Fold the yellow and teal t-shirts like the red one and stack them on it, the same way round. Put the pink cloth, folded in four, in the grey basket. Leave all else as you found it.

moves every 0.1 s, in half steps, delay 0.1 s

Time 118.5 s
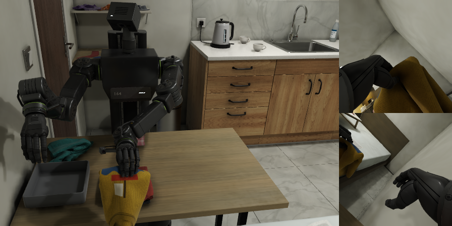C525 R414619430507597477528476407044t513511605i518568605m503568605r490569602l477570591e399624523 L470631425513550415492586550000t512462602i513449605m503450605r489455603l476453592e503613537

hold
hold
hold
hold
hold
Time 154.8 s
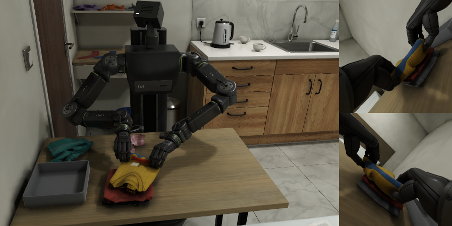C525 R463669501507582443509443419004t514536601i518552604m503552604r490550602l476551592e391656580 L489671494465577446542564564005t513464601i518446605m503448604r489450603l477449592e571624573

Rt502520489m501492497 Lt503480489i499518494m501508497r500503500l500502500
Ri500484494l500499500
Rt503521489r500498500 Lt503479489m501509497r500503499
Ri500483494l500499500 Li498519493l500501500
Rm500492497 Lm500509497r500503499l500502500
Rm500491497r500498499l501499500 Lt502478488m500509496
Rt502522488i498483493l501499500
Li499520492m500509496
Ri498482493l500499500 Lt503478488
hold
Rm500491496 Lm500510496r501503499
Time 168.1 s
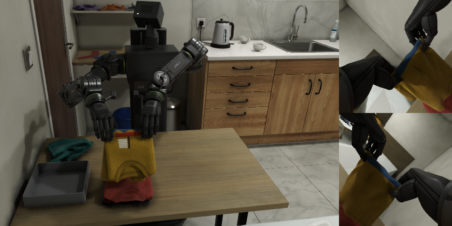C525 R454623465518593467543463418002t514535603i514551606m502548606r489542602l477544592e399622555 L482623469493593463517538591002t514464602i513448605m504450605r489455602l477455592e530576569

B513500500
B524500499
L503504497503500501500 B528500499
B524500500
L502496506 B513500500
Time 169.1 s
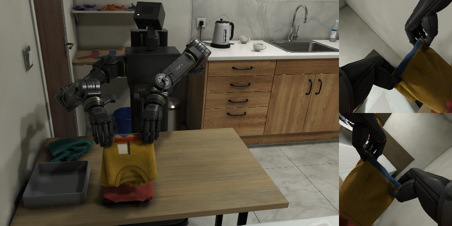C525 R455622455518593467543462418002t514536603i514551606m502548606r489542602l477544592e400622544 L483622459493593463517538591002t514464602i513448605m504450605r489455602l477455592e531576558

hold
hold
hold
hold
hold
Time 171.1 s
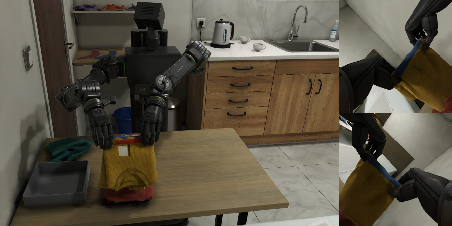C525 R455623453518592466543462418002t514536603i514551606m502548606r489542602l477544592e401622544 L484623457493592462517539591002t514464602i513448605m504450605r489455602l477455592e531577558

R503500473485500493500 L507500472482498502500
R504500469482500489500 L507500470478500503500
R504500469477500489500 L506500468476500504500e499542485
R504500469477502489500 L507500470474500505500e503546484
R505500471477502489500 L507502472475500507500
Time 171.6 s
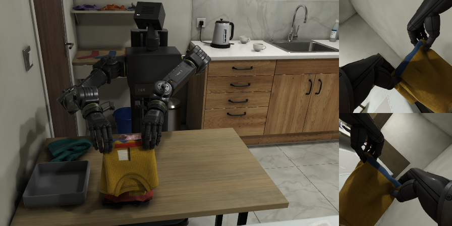C525 R456623447523587457540451423002t514536603i514551606m502548606r489542602l477544592e403624544 L484623451491587452516549586002t514464602i513448605m504450605r489455602l477455592e531582556

R505500473477500489500m502490495 L508502474474500505500
R504500475477500489500 L507502478474500505500
R502500480476500487500 L504500482474500505500
R501502485476500487500 L505504485474500505500
R502508489477500489500 L504510488477500506500e511560490
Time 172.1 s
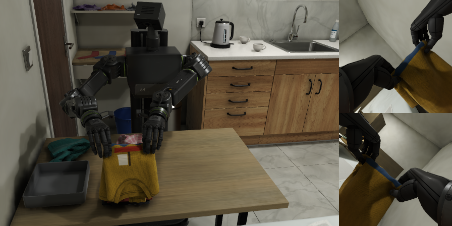C525 R457623440529578445536437431002t515536603i514551606m504549606r489542602l477544592e404628544 L485623445489578438515563576002t514463602i513448605m504450606r489455602l477455592e533590553

R503522490480500490500 L506520492479500505500i503520492e513568489
R502540493482502491500 L504540494480498505500e512586492
R501558497485502493500 L506556498482498502500e510594492
R500558506e505530507 L504560505486498503500e511586496
R500552517e493534517 L503552516e517568500
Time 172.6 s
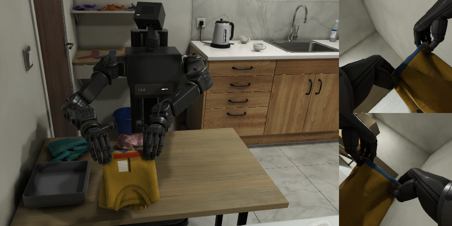C525 R457628438534568435531426440002t515536603i514551606m504549606r489542602l477544592e405634546 L485628442487568428512573567002t514463602i513448605m504450606r489455602l477455592e536603551

R498540537e483538525 L497540535496500501500
R495534553500500500500e476546534 L497532552500500500500
R494530561503500503500e473546537 L494528561504500499500
R492528562505500502500e473542539 L495528563506500500500
R492528562508500504500 L494530561508502499500
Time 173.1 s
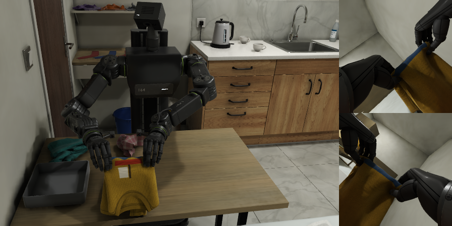C525 R456637444534566433530425441002t515536603i514551606m504549606r489542602l477544592e402643552 L484637448487566426512575565002t514463602i513448605m504450606r489455602l477455592e543611551

R493528560510502503500 L493530558510502499500
R493530558510502505500 L494530555512502498500
R494530555510502505500 L493532553512502498500
R494530555510502505500 L493532553512502498500
R494532555510502505500 L495532553510502499500
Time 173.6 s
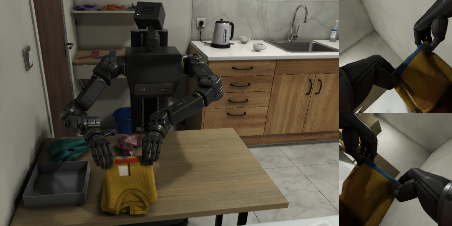C525 R455643455532571437532429437002t515536603i514551606m504549606r489542602l477544592e397650559 L483643459487571431513571569002t515463602i513448605m504450606r489455602l477455592e549611552

R494532555508502506500 L495532553510502499500
R494532555508500506500 L495532553510502499500e516502503
R494530555508500506500 L495532553509502497500
R493532553508502506500 L493530553509502497500
R494530551508502504500 L494530551509502497500
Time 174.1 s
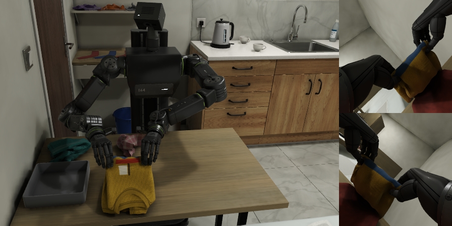C525 R453650465529576441534434432002t515536603i514551606m504549606r489542602l477544592e392654566 L481650469487575436515566574002t515463602i513448605m504450606r489455602l477455592e553612553

R496528548508502504500 L495528546508502499500
R495524542508502504500 L497526539508502499500
R497520535 L497520533
R498514526505500502500 L498514524
R498510518 L500508517504500499500
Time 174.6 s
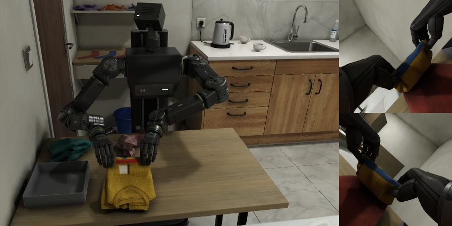C525 R452656474526579445534439429002t515536603i514551606m504549606r489542602l477544592e389658572 L480656478487579440517561577002t515463602i513448605m504450606r489455602l477455592e556614554

R500504511 L501504510t502476487
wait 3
Lm500510495r500502500
hold
L501498502
hold
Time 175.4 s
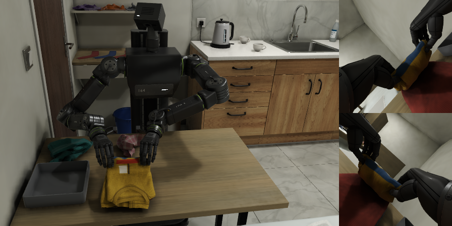C525 R452657476526580446535440428002t515536603i514551606m504549606r489542602l477544592e388658573 L480657479487580441518560578002t515463602i513448605m503450605r489456603l477455592e556614554

hold
L503498501
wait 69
Re488480496
Re471456489
Re458434483
Re455426480
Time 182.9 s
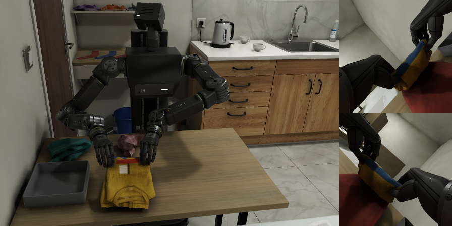C525 R452657476526580446535440428002t515536603i514551606m504549606r489542602l477544592e387655573 L480657479487580441518560578002t514463602i513448605m503450605r489456603l477455592e556614554

Re459424478 L501498502
Re462424477
hold
Re485464488
hold
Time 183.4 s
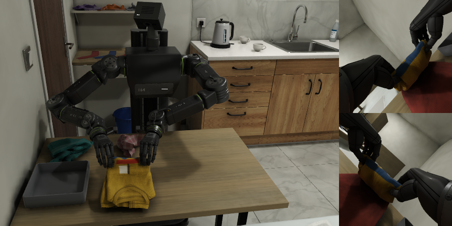C525 R452657476526580446535440428002t515536603i514551606m504549606r489542602l477544592e379642569 L480657479487580441518560578002t514463602i513448605m503450605r489456603l477455592e556614554

hold
hold
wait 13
R501500504 L501500504
R500500506 L502500506
R500504511 L501504510
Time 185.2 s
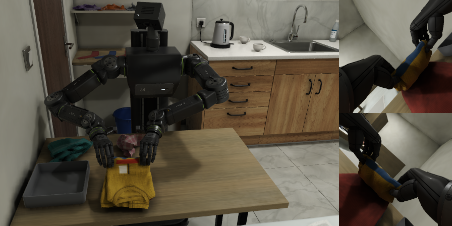C525 R452657476526580446535440428002t515536603i514551606m504549606r489542602l477544592e378640569 L480657479487580441518560578002t514463602i513448605m503450605r489456603l477455592e556614554

R499506515503500501500 L501506515503500501500
R498510520505500502500 L500510519504500501500
R499514522 L500514523506500500500e500498500
R498518526505500502500 L498518526506500498500
R497520529505500502500 L499520528506500498500
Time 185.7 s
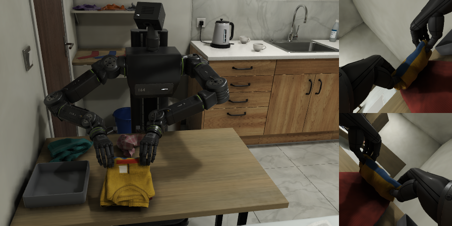C525 R451659479525581447535442427002t515536603i514551606m504549606r489542602l477544592e377640570 L479659482487581443518559579002t514463602i513448605m503450605r489456603l477455592e556614554

R498520530508500504500 L498522530508500497500
R498522530508500504500 L498522530508500499500
R498522530508502504500 L498524530508500499500
R498524530506500504500 L500524530508498499500
R499524528506500504500 L499524528
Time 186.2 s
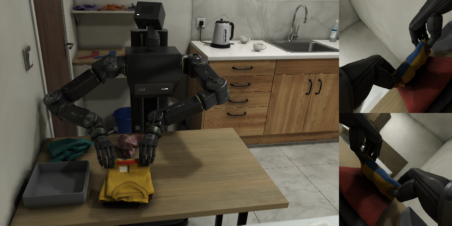C525 R451663484524584451536445424002t515536603i514551606m504549606r489542602l477544592e375640573 L479664487488584447518555582002t514463602i513448605m503451605r489456603l477455592e556615554

R498522526506500504500 L498522526506500498500
R499518522505500502500 L499518522506500498500
R500514519505500502500 L500514519
R500510513 L501510515e497498499
R501508510 L501508510502500499500
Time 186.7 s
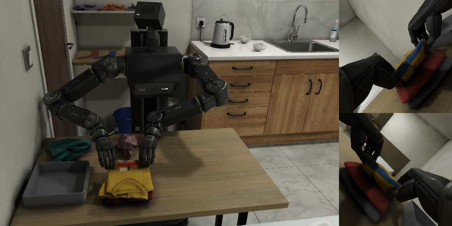C525 R450668488522586454537449422002t515536603i514551606m504549606r489542602l477544592e374640575 L478668492489586450519551584002t514463602i513448605m503451605r489456603l477455592e556617554

hold
hold
hold
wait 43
R501498502i503480492 L501498502i504519493m501509496
R502498499t501518492i503483494m500493497r500503500l500502500 L502498499t500485492i503517494m501506497r500498500l500498500
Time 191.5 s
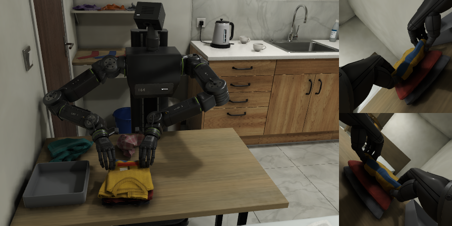C525 R450669489522587455538450422002t515536603i514551606m504549606r489542602l477544592e374641575 L478669493489586451519550584001t515463602i513448606m503451605r489456603l477455592e556617554

Rt499502499i503492498m500499499r500506500l500505500 L501496497t498500499i502507498m500501499r500494500l500495500
R503496497t498494501i503498499m500501499r500509500l500507500 Lt496509502i501502499m500499500r501494499
R503496497t497488501i502504499m500506499r500511500l500509500 L499496496t496513502i502497499m500494500r501491500l500492500
R505496496t496493501i501501499m500502499r500504500l500504500 L499496496t496509502i502499500m500497500r500496500l500495500
R505496496t497490500i501506500m500506500r500506500l500507500 L499496496t497512500i501494500m500493500r500492500l500493500
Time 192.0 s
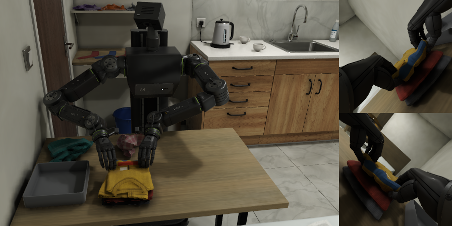C525 R450669489521587455537450422010t514529604i517551605m504551605r489550602l477551592e374641575 L478669492489587451519550584011t514471604i517448605m503449605r490450602l477449592e556617554

R505494496t499497500i500503500m500502500r500503500l500504500 L501496496t499504500i500498500m500498500r500497500l500496500
R503494497t500493500i500507500m500507500r500508500l500509500 L501494496t500506500i500493500m500494500r500493500l500492500
R503494497t501499500i500502500m500502500r500503500l500503500 L501494496t501500500i500498500m500498500r500498500l500496500
R505494496t501494500i500507500m500507500r500507500l500507500 L501494496t501505500i500493500m500493500r500493500l500492500
R505494496t501499500i500502500m500502500r500502500l500502500 L501494496t500501500i500499500m500498500r500498500l500498500
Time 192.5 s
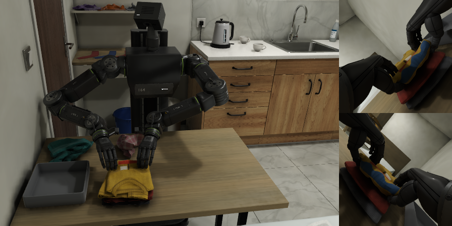C525 R451668488521587455537450422026t512520605i518558605m503558605r489559602l477560592e375641574 L478668491489587451519550584027t512481605i518441605m503441605r490441602l477439592e555616554

R505494496t500493500i500507500m500507500r500507500l500507500 L501494496t500506500i500494500m500494500r500493500l500494500
R505494496t500498500i500502500m500502500r500502500l500502500 L499494496t500501500i500499500m500499500r500498500l500499500
R505494496t500493500i500507500m500507500r500507500l500507500 L498492494t500506500i500493500m500493500r500493500l500494500
R504492494t500498500i500501500m500502500r500502500l500502500 L498492494t500501500i500499500m500499500r500499500l500499500
R504492494t500493500i500506500m500507500r500506500l500507500 L500492494t500507500i500494500m500494500r500494500l500494500
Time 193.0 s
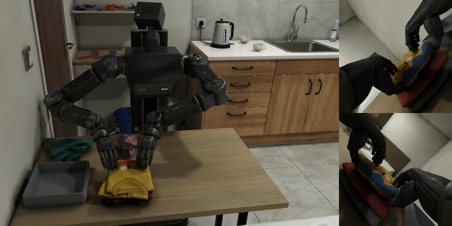C525 R452667487521587455537450422037t512515605i518564605m503564605r489565602l476566592e375641573 L478667489490587451519550584037t513485605i518436605m503436605r490435602l477434592e555616554

R504492494t500493500i500506500m500506500r500506500l500506500 L500492494t500507500i500494500m500494500r500494500l500493500
Rm500506500
Li500496500
hold
hold
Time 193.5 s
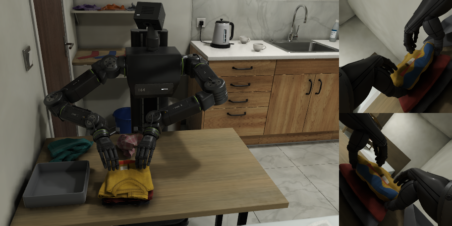C525 R452666485521587455538450422054t512506605i518572605m503573605r489572602l476574592e376641572 L477666488489587451519550584053t512494605i518428605m503428605r489427602l477425592e554615554

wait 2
B499500500
B490501500
B476502500
B465504500
B463504500
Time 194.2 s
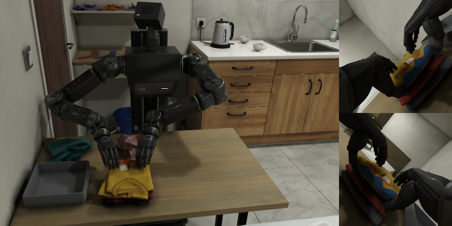C525 R452667491521587455537450422054t512506605i518572605m503573605r489573602l476574592e376640576 L477667493489587451519550585054t512494605i518427605m503428605r489427602l477425592e554615558

B472503500
hold
hold
hold
hold
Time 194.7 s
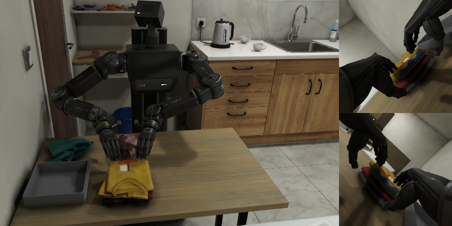C525 R451667500521587455537450422054t512506605i518572605m503573605r489573602l476574592e376641588 L477667503489587451519550585054t512494605i518427605m503428605r489427602l477425592e553616570

hold
hold
hold
hold
hold
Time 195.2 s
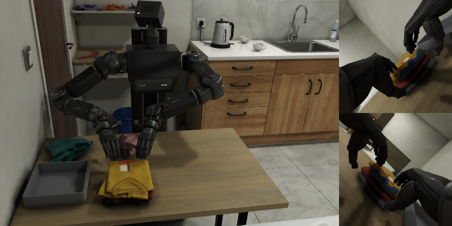C525 R451666501521587455537450422054t512506605i518572605m503573605r489573602l476574592e375641587 L477666503489586451519550584054t512494605i518427605m503428605r489427602l477425592e554615569

hold
R501498504 L501498504
R501500502 L501500502
R502504499 L503504501
R502508499 L503506501
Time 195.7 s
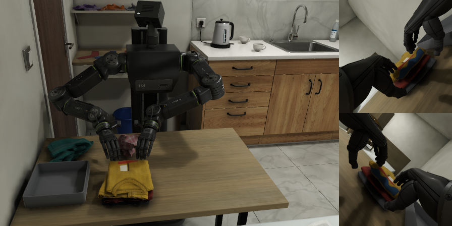C525 R451666501521587455537450422054t512506605i518572605m503573605r489573602l476574592e375641587 L477667503489586451519550584054t512494605i518427605m503428605r489427602l477425592e554616569

R502510499 L501508502
R502510499 L501510502
R502510499 L501510502
R502508499 L502508499
R502506499 L504506492
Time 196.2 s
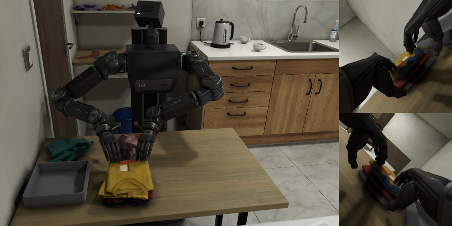C525 R451669500521587455538450422054t512506605i518572605m503573605r489573602l476574592e376642587 L477668503489586451519550584054t512494605i518427605m503428605r489427602l477425592e553617569

R502504499 L504504486
R502504499 L502502482
L502502480
R502502499 L502502482
L502504482
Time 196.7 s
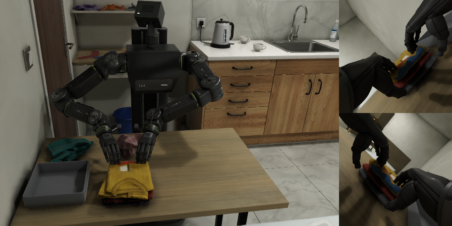C525 R451670500521587455537450422054t512506605i518572605m503573605r489573602l476574592e376642587 L477670500490587451519550584054t512494605i518427605m503428605r489427602l477425592e552618569

L503504484
L504502486
L502502489
L501502491
L502502493
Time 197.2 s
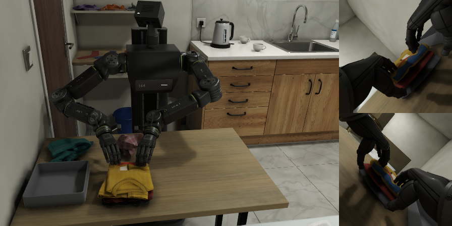C525 R452670499521587455537450422054t512506605i518572605m503573605r489573602l476574592e377642587 L477670497489586451519550584054t512494605i518427605m503428605r489427602l477425592e551619569

hold
hold
hold
L501498502
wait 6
R501496502 L501496504
R501490502 L501490504e499486498
R501480502 L502480506
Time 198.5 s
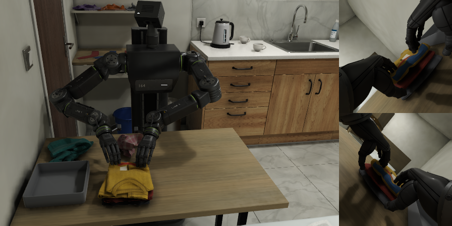C525 R452670499521587455537450422054t512506605i518572605m503573605r489573602l476574592e377642587 L477671496489586451519550584054t512494605i518427605m503428605r489427602l477425592e551619569

R503472501 L503470508
R503462501 L503464509500504500500
R501456502t500501500i500499500r500499500l501499500 L506466513500508500500t500499500r500501500l500502500
R501454502503502501500i499500500m500499500r501500500l500501499 L508472512500518500500i500501500r500500499l500501500
R500452500503504501500i500499500m500499500l500500499 L510480511500526500500t501500500i499500500r500501500l500501500
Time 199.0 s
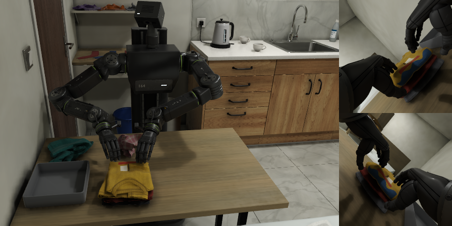C525 R452665499521587455537450422054t512506605i518572605m503573605r489572602l477574592e376640586 L477666497489587451520550584054t512494605i518427605m503428605r489427602l477425592e552615569

R499454498503506501500 L513486508500532500500t500495500i500502500m500502500r500505500l500505500
R499454498503506501500r500499500l500499500 L516488509500536500500t500499500m500501500r500501500l500501500
R497454497503504501500t500505500i500497500m500499500 L518488509500538500500t500496500i500502500m500501500l500499500
R496454495503504501500t500501500i500499500 L518490509500538500500t500501500i500499500e536482511
R494458494503504501500t500504500i500497500m500498500e502478487 L520492508501538502500i500501500l500499500e534482512
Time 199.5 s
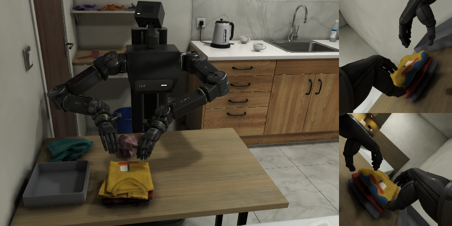C525 R451656499520588456535452420052t512507605i518571605m503572605r490572602l477573591e376637584 L479663499480587454537550578050t513491605i518429605m503429605r489430602l477428592e560612571

R493458492503506501500t500499500i500501500m500499500r500499500l500499500 L522492507501538502500m500501500l500501500
R490462491503506503500 L524492509501536502500
R490464491505506502500t500499500i500501500m500499500 L524494509500536500500r500501500l500501500
R490468489 L526494508500536500500t500499500
R487470488503504501500i500499500m500500501r500499500l500499500 L528494507500538500500t500501500l500501500
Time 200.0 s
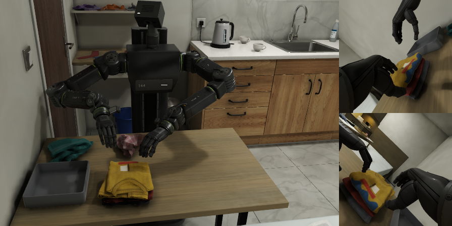C525 R449649497517589457533454418049t512509605i518570605m503570605r490571602l477572591e376633582 L483662500468587461555550567049t513492605i518430605m503430605r489429602l477428592e567609573

R487472486503506501500t500501500m500499500 L530494507500538500500t500495500i500502500m500502500r500501500
R485476486503506501500t500500499m500499500 L530496507500538500500t500499500i500501500m500501500
R486480484503506501500t500505500i500497500 L530498507500536500500t500496500i500502500m500501500
R487486486503504501500t500501500i500499500r500499500 L529498505500532500500t500495499i500504499m500502499
R487490486503504501500 L527498505501528502500t500496500i500503500
